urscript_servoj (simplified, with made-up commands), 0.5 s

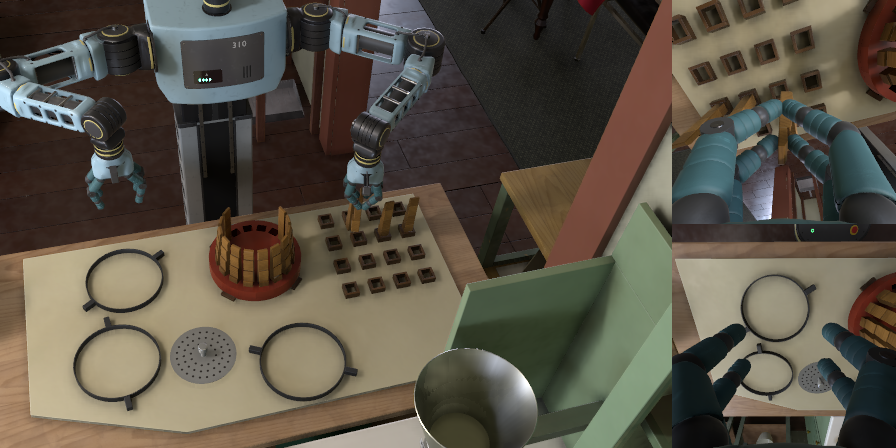R joints 101 74 -87 121 -80 100 138, 393 -291 1139, 0 0 -100, 0 100 0, 65, tips 19 -40 131, 19 40 131, -19 41 131, -19 -40 131. L joints 93 62 -94 110 -89 88 -60, 452 257 1056, 0 0 -100, -30 -95 0, 0, tips 19 5 131, 19 -8 131, -19 -11 131, -19 10 131. Torso joints 791. Base. Camera 1637 -260 2455, -61 24 -76, 28 96 7
right: servoj([1.7643, 1.2977, -1.5111, 2.1137, -1.3972, 1.7533, 2.4042])
right: rq_move(108)
right: set_thumb([0.019, -0.040, 0.131])
right: set_index([0.019, 0.040, 0.131])
right: set_middle([-0.019, 0.041, 0.131])
right: set_ring([-0.019, -0.040, 0.131])
left: servoj([1.6197, 1.0783, -1.6356, 1.9175, -1.5605, 1.5398, -1.0414])
left: rq_move(255)
left: set_thumb([0.019, 0.005, 0.131])
left: set_index([0.019, -0.008, 0.131])
left: set_middle([-0.019, -0.011, 0.131])
left: set_ring([-0.019, 0.010, 0.131])
set_torso([0.791])
set_base([0.000, 0.000, 0.0000])

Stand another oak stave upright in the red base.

right: servoj([1.7661, 1.2975, -1.5097, 2.1131, -1.3952, 1.7556, 2.4041])
right: rq_move(109)
right: set_middle([-0.019, 0.040, 0.131])
left: servoj([1.6317, 1.0008, -1.6270, 2.0020, -1.5485, 1.5523, -1.3137])
left: set_thumb([0.019, 0.002, 0.130])
left: set_index([0.019, -0.005, 0.130])
left: set_middle([-0.019, -0.007, 0.129])
left: set_ring([-0.019, 0.004, 0.129])
set_torso([0.790])
